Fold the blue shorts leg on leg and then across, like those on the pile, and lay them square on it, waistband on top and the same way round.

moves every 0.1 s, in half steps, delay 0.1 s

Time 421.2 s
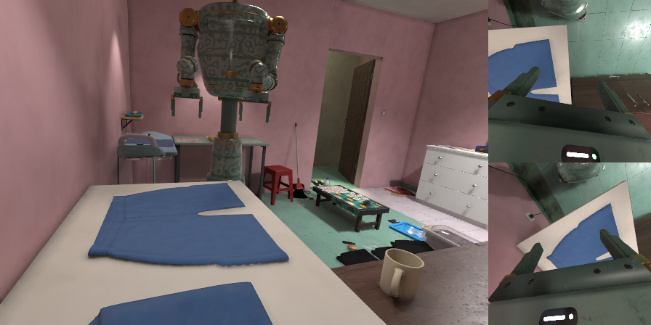C513 R434519544499600500600501503110e417471615 L511519541499600500600501504110e531468611

hold
L501494486492500499500
L502488462480500498500
L503482446473500499500
L503480443469500500500
L503480443469500500500
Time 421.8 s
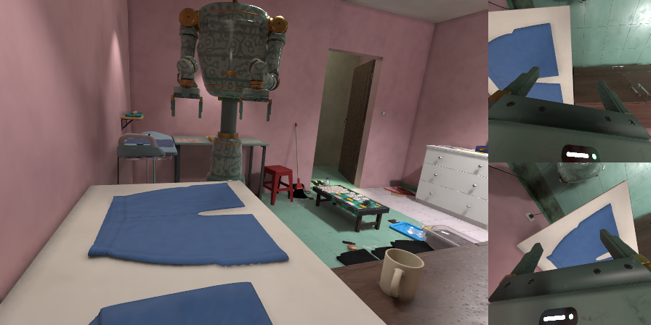C513 R434519544500600500600500503110e417471615 L511516531500598482600501504110e535468609

L501480445470500498500
L501480445470500498500
L501478445469502500500
L503478443469502500500
L503478443469500500500
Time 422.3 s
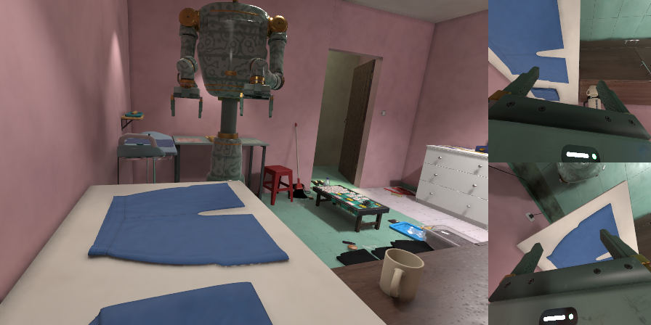C513 R434519544500600500600500503110e417471615 L512510516501590456600501503110e541467606

L503484459477500501500
L500492484490500500500
hold
L498500501
hold
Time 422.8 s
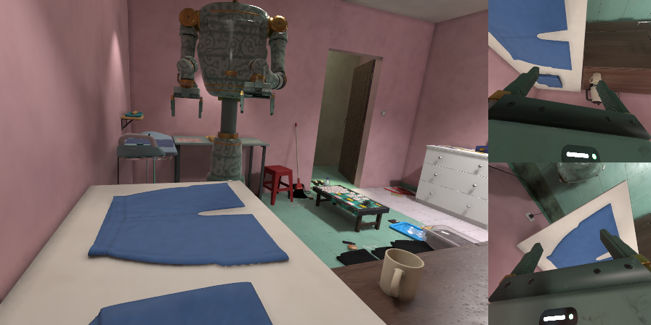C513 R434519544500600500600500503110e417471615 L512508511501585447600501503110e543467605

hold
B502501500
B506504500
B511507500
B516511500
B520514500
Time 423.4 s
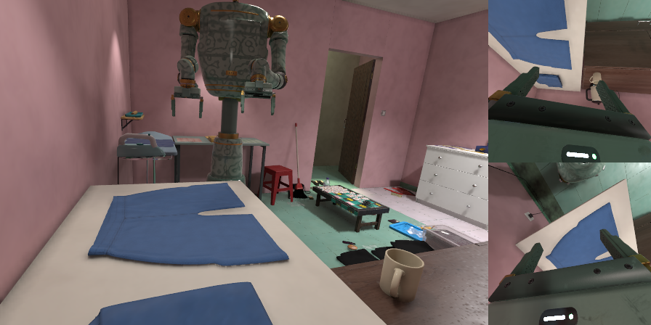C513 R435519542500600500600500503110e420471611 L514508508501585447600501503110e546467601

B524516500
B526517500
B527518500
B527518500
B526517500
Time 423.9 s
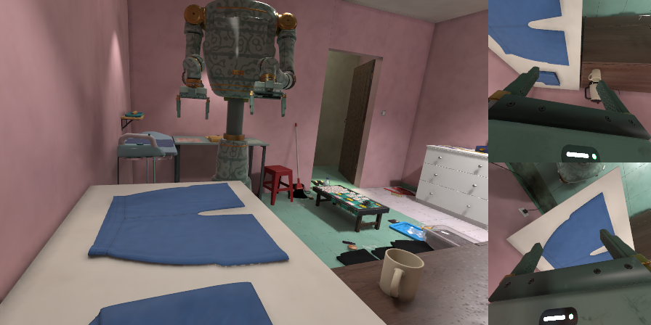C513 R445519528500600500600500503110e430471597 L524508494501585447600501503110e555467587

B524515500
B520513500
B516510500
B510507500
B505504500
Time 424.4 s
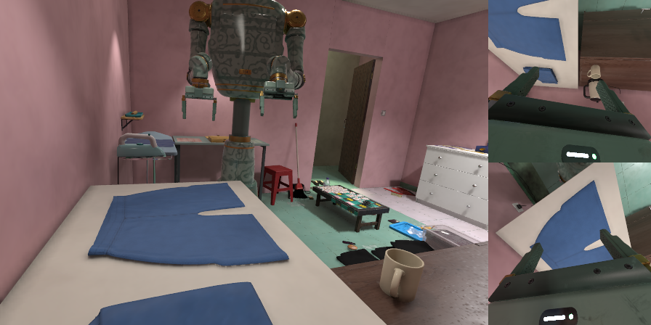C513 R453519517499600500600501503110e437471587 L531509483501585447600501503110e562466577

hold
hold
hold
hold
hold
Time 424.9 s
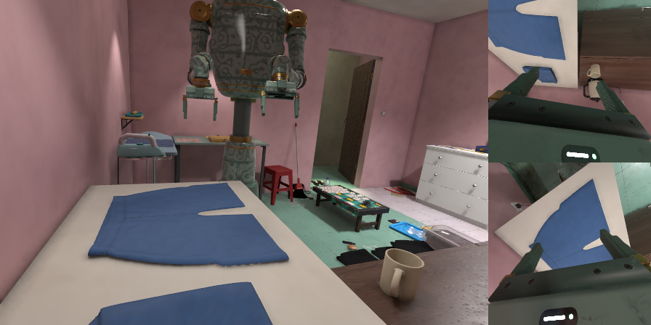C513 R453519517500600500600500503110e437471587 L532508483501585447600501503110e562467577

hold
hold
hold
R487490493500498500497 L487492513503498500497
R472480482500496500493 L473486524507496502493
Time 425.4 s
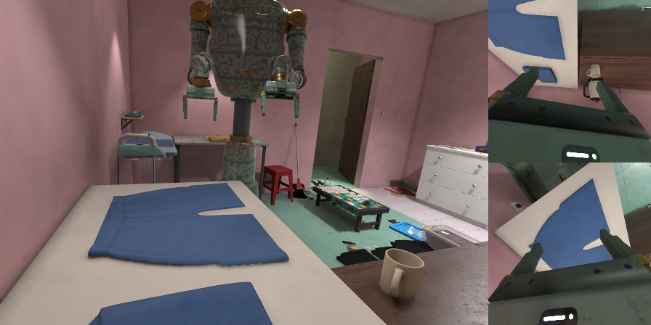C513 R453519517500600500600500503110e437471587 L532508483501585447600501503109e562467578

R460474476500494500500 L464482535510496502500
R456472474500494500494 L459478539511494501494
R450466471500494500500 L454476542513492500500
R450468471500494500500 L456476541513494500500
R469478481500496500500 L472484526508496501500e483498501
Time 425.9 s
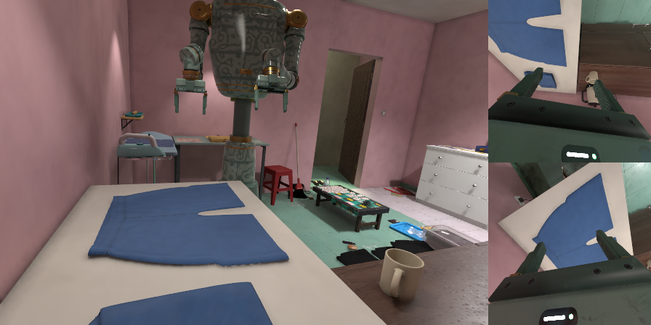C513 R442511510500600500600500508097e433469580 L521503493502590456600502509097e549468582

R489492493 L489494509e520498486
R495494494500498500495 L495496507503498500495e523498487
R475480482500496500500 L477486526507496502500e487498500
R456470474500494500500 L460478540513496503500e474496503
R465480482 L467484527e501494489
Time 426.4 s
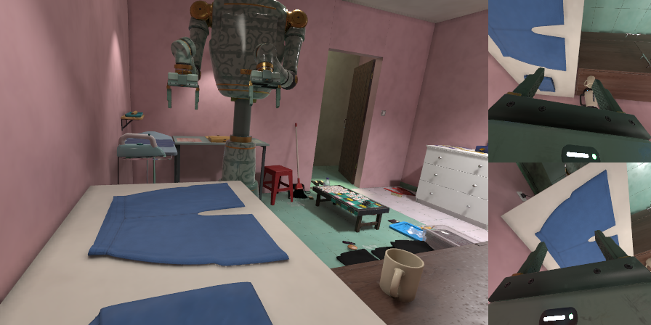C513 R436507505500600500599500512092e431467575 L515499499502592461599503512092e549467580

L488494507503498500500e534492472
R503498500 Le549490465
R492488491500498503494 L494494512503498500494e522492477
R464472475498496501500 L468480534510496502500e472498500
R453470474500494500500 L456476538513494503500e458500506
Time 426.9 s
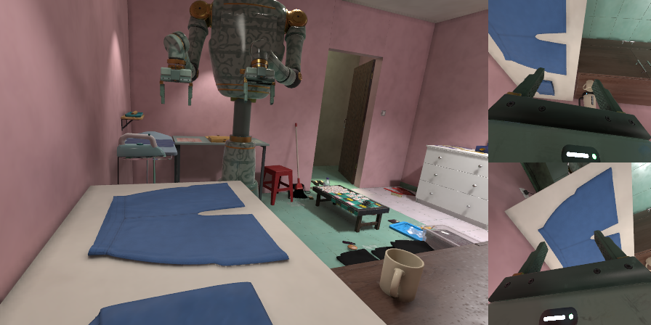C513 R431503502499600500599501514086e429466572 L511497503503594465599502514086e553466575

R469484487 L469486522e488496492
R490496498500500500493 L489496506502500499493e518492480
R486486489500498500500 L488490517506498501500e495494491
R462468472500494500500 L466478541513494503500e456498510
R459470474500494500500 L459478539510494502500e471494496
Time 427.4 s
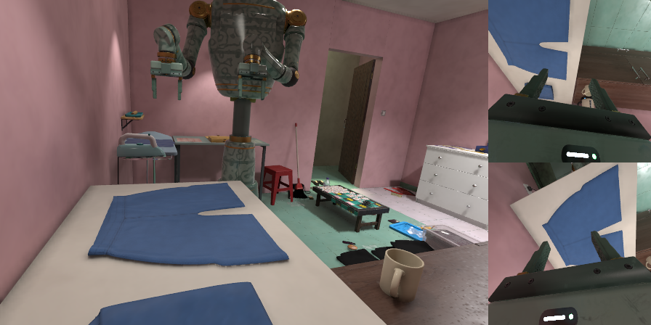C513 R423498498500600500598500517079e425462566 L504493510503596472598502517079e548464574

R474486490 L474488516e522486467
Le551478445
R504498499 L506500498501500502500e557468440
Le556460439
Le552452437
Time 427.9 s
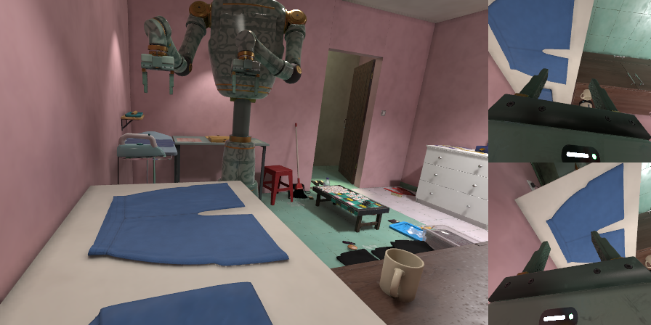C513 R419496495500600500598500519079e424461564 L499491513503597475598502519079e558458562

R496500501500500500494 L498498501500500500494e545446438
R478488489500498500500 L480488516506498501500e516458453
R454470473500494500489 L459476539513494503495e477476475
R440458464500492500500 L444470551517492505500
R437456461500492500494 L442468552517492505494
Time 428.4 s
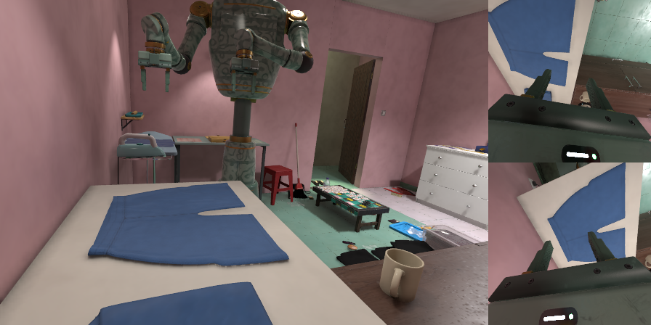C513 R413491491500600500598500522068e420456559 L494488519502598480597502522068e559449552

R440460464500492500500 L444470551515492503500
R444462466498492501496 L447470549514492501496
R449464469498492501500 L453474546514494501500e468460470
R454466473500494500497 L457474543513494503497e475454466
R460472476500496500500 L462478536511494504500e475466479
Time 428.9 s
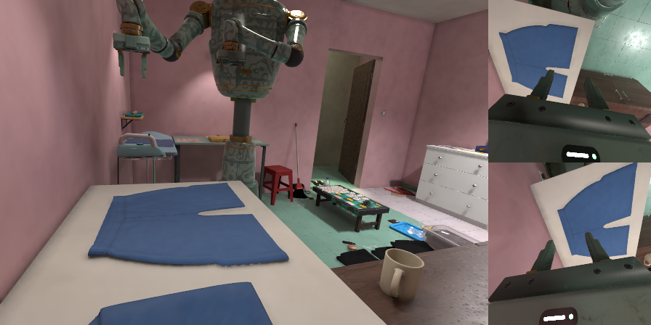C513 R397481482500600500596500529055e412445549 L480480532502600494596500529055e548441546

R464476478498496501500 L467480532510496502500e476474486
R476482486 L479486522507498502500e484480490
Le495490494
L500498503
hold
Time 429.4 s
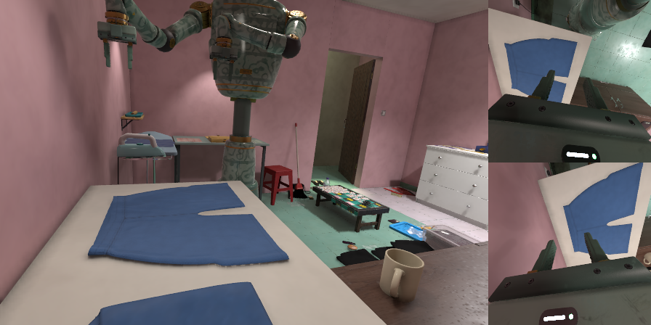C513 R391477478500600500595500532055e409439546 L474477537500600500595500532055e545436543

hold
L500500500
R500500500
R500504500 L500504500e501496494
R501510502e500510500 L500510500e504490486
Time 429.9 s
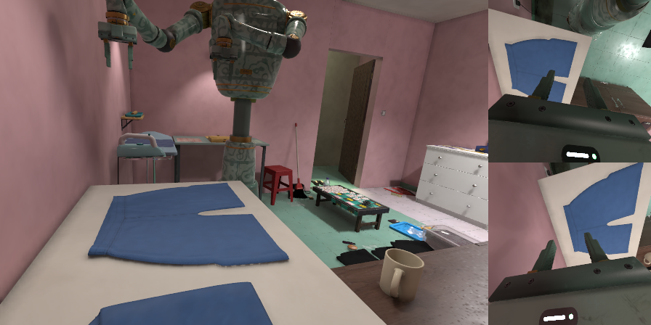C513 R391477478500600500595500532055e409440546 L474477537500600500595500532055e545436543

R501516502e500518500 L501516502e506490482
R502522499e502524499 L500522500e506496482
R500528500e502530499 L500530500e505506483
R500534500e502538499 L500534500e504512486
R501540502e502542499 L501540502e503518487
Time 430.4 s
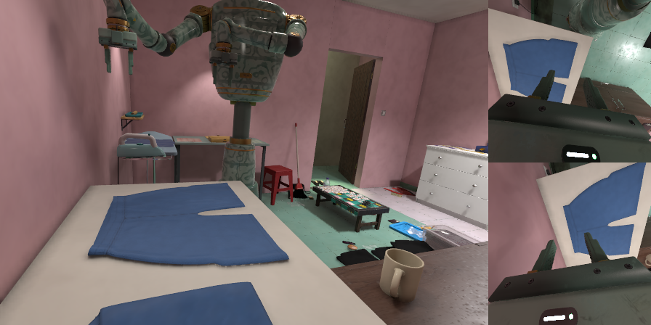C513 R391483478500600500595500531055e409447546 L474484537500600500595500532055e546436539

R501546502e500544500 L501546502e502524490
R500552500e500544503 L500550500e502528493
R498550501e500544500 L500548500e501528494
R500542503500498500500e502542499 L500542503e501526494
R501538502e502540499 L501536502e501526494
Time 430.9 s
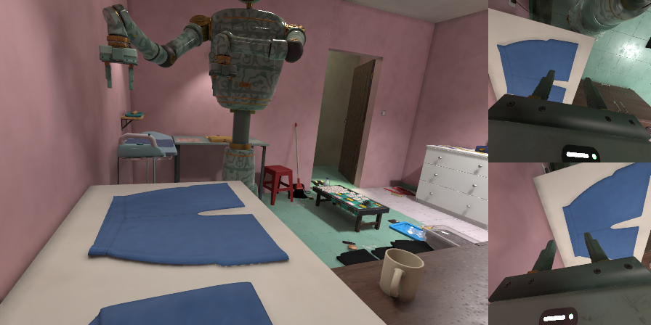C513 R391497478500600500595500532055e409459546 L474497537500600500595500532055e547444537

R501536502e500540500 L501538502e501526494
R500538500e500540500 L501540502e501528494
R500538500e502540499 L500538500e499528496
R500536500e502540499 L498536501e499528496
R501538502e500542500 L498538501e499530496
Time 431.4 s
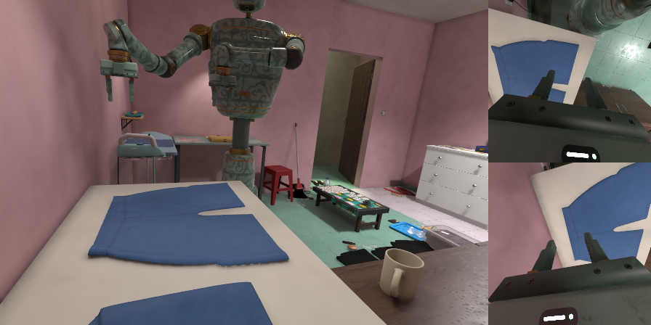C513 R391507478500600500595500532055e410470546 L474507537500600500595500532055e547451535

R501540502e502542499 L500538500e499530496
R498538501e502540499 L500538500e501530494
R500540500e502542499 L501542502e499532496
R500540500e500544500 L501542502e501534494
R501544502e500546500 L500542500e501534494
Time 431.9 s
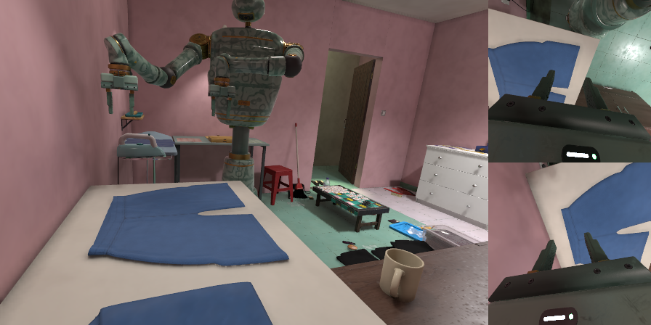C513 R391518478500600500595500532055e410481546 L474518537500600500595500532055e546460534

R501542502e502544499 L500540500e499534496
R501540502e502542499 L501540502e499532496
R500538500e502542499 L501540502e499530496
R500538500e502542499 L500538500e499532496
R500538500e502542499 L500538500e499532496
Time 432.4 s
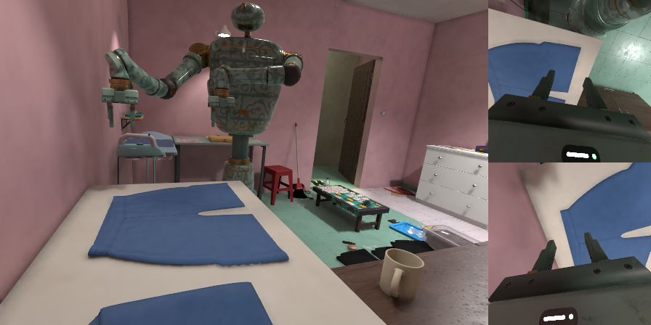C513 R391530478500600500595500532055e410493546 L474530537500600500595500532055e546469533

R501538502e502542499 L501538502e499532496
R501536502e503542497 L501536502e501530494
R501540502e502542499 L501538502e498530494
R500536500e500542497 L498536501e498530494
R500538500e502544496 L498538501e498532494
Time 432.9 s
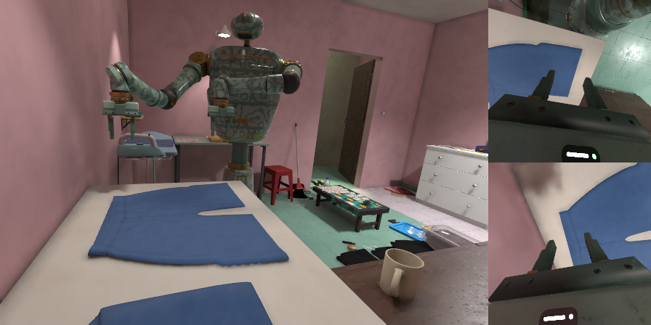C513 R391540478500600500595500532055e410504545 L474540537500600500595500532055e546477531

R500542500e503546497 L500542500e499534493
R501542502e503546497 L501542502e499534493
R501540502e503546497 L501540502e499534493
R501540502e503544497 L500540500e499532493
R500538500e502542496 L500538500e498530491
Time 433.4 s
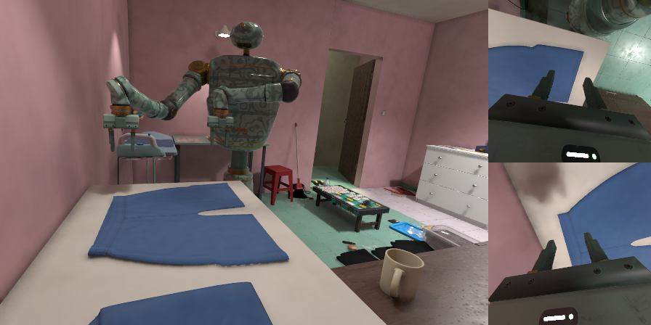C513 R391551478500600500595500532055e411517545 L474551537500600500595500532055e545486530

R500536500e502544496 L500536500e498530491
R500538500e503546495 L500538503e498532491
R500540503e505548496 L498540501e498532491
R500540503e505546496 L500540500e498532491
R501538502e505544496 L500538500e498528491
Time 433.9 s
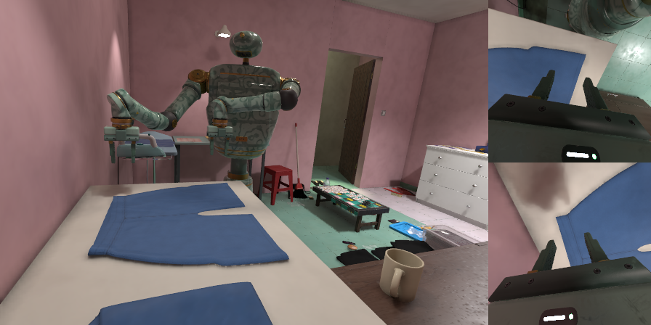C513 R391562478500600500595500532055e412529544 L474562537500600500595500532055e545495527

R500534500e505544493 L501536502e498526491
R500538500e506546492 L501538502e497528490
R500540500e509548492 L500538500e497528490
R500534500e512546490 L498534501e496524488
R501526502e515546487 L501530502e496520488
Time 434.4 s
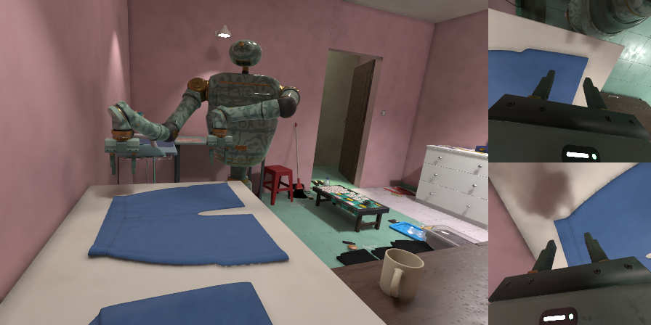C513 R391573478500600500595500532055e415542542 L474572537500600500595500532055e544502525

R501522502e518538488 L501522502e497512490
R500516500e515524490 L500516500e496504493
R501508502e511510494 Le495496497
Re506504498
hold
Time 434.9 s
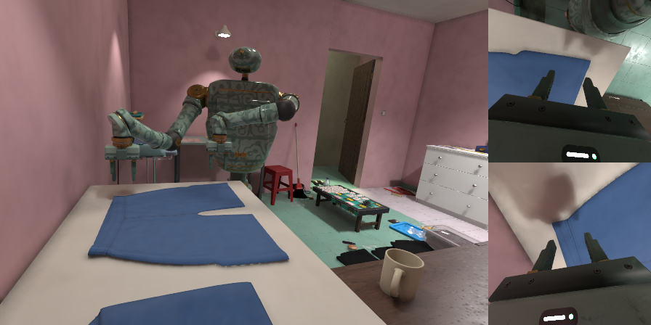C513 R391577478500600500595500532055e418548540 L474577537500600500595500532055e543503523

L501502502
hold
hold
R501512502 L501514502
R501528502 L503528503
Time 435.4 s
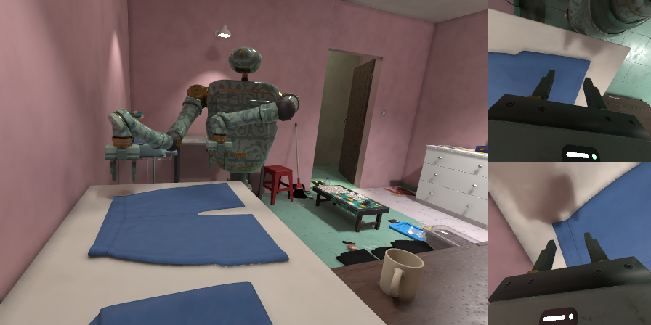C513 R391577478500600500595500532055e418548541 L474577537500600500595500532055e543504523

R501540502 L504538505
R501544502 L505544503
R501546502 L505548503
R501544502 L505546503
R501540502 L504540505
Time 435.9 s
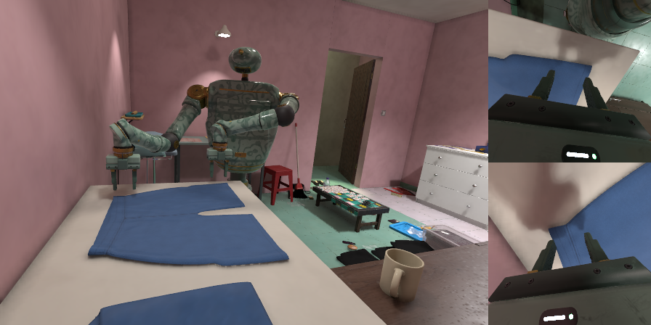C513 R392588478500600500595500532055e413551545 L475589538500600500595500532055e543511524

R501532502 L505532503
R500516500 L503518503
R501506502
R501500502 L500500500
hold
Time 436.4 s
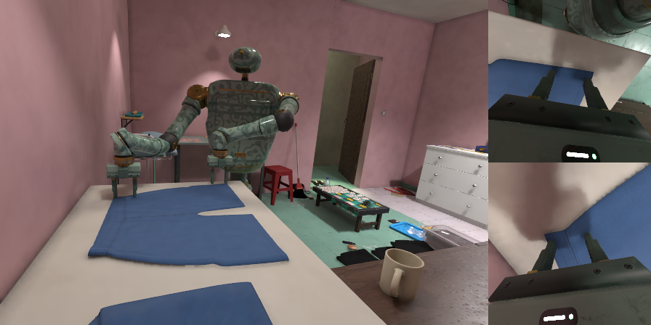C513 R392594478500600500595500532055e412551546 L476594539500600500595500532055e543514525

hold
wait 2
R500504500 L501502502
R500506500 L501504502
R501506502 L500506500500498500500
R501504502 L500504500
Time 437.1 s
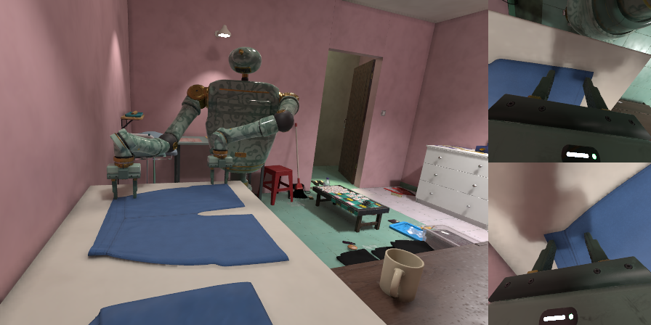C513 R392595478500600500595500532055e412551547 L476595539500600500595500532055e543515525

R500504500 L500504500
R498506501 L501504502
R500506503 L500506503
R500506503 L498506501
L499504498
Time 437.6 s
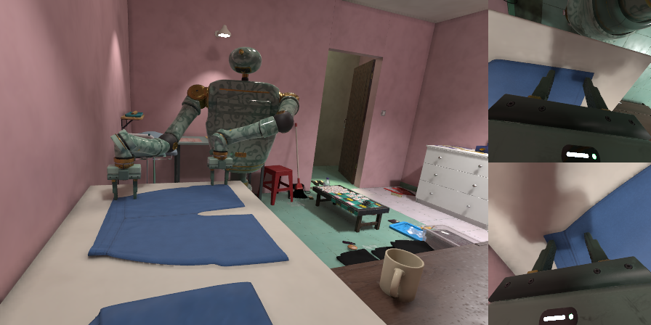C513 R392596478500600500595501532055e412551547 L476597539500600500595500533055e542516526

L500504500
L500506500
R501506502502502499492 L499504498500500500492
R503506503 L497504500
R504506502502500499490 L496504498500500500495
R505506503502500499495 L496504498
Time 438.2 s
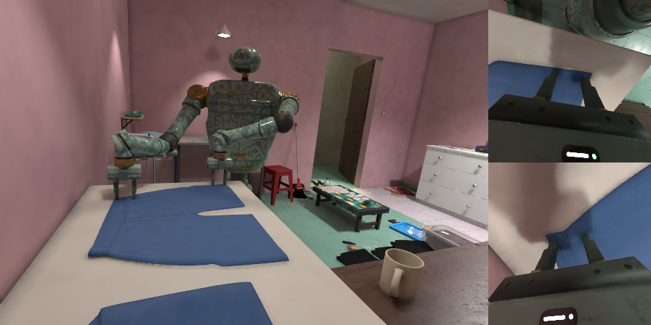C513 R392596478499600500595501532040e412552547 L475597539500600500595500532043e542516526

R505506503502500499497 L496504498498500501494
R505506503 L496504498
R505506503500500497492 L497504500500500500495
R505506503 L494504499
R505506503502500499495 L494504499501500502493
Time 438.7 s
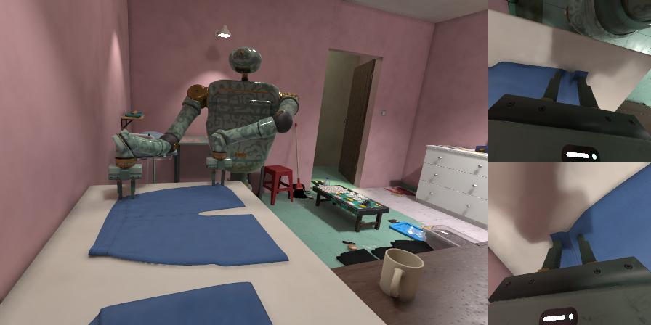C513 R393596478500600499595500531031e413552547 L475597538500600500595500533032e541516526

R507506502 L494504499
R507506502502500499494 L496504498500500500495
R505506503 L496506498
R505506503500500500494 L496504498500500500494
R505506503 L496504498
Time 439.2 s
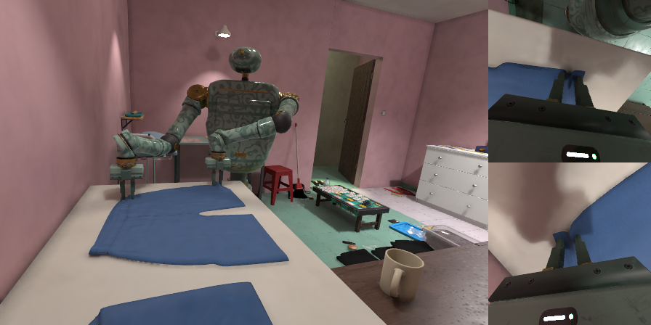C513 R394596478500600500595500531015e414553548 L473597538500600500595500533015e540516526

R505506503502500499494 L494504499500500500495
R505506503
R505506503502498499494 L497506500501500502496
R505506503502498499494 L497504500
R505506503 L496504498500500500500
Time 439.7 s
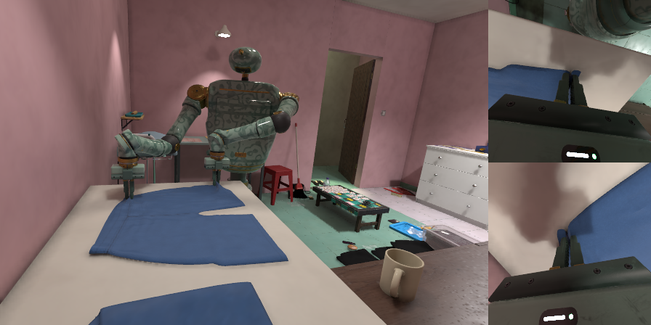C513 R395596479500600500595500532005e414553548 L472597537500600500595500533006e540517526

R505506503 L494504499
R505506503
R504506502500500500490 L499506498
hold
L500504500
